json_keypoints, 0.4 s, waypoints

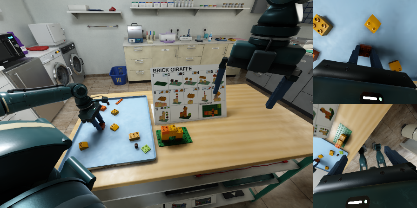R 444 6 315, 0 0 -100, 0 -100 0, 110. L 318 526 25, 11 -17 -98, -85 -53 -1, 31. Base. Camera 103 47 483, 68 43 -59, 54 -84 0
{"right": {"points": [443.7, 6.2, 435.4, 443.7, 71.2, 315.4, 443.7, -58.8, 315.4]}, "left": {"points": [304.4, 546.1, 142.4, 296.3, 512.5, 24.8, 339.1, 539.3, 25.0]}, "base": [0.0, 0.0, 0.000]}

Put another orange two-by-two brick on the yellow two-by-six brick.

{"right": {"points": [443.7, 6.2, 435.4, 443.7, 71.1, 315.4, 443.7, -58.9, 315.4]}, "left": {"points": [314.2, 522.2, 184.6, 319.5, 496.7, 67.1, 336.4, 507.5, 67.2]}, "base": [-0.1, 0.0, 0.000]}
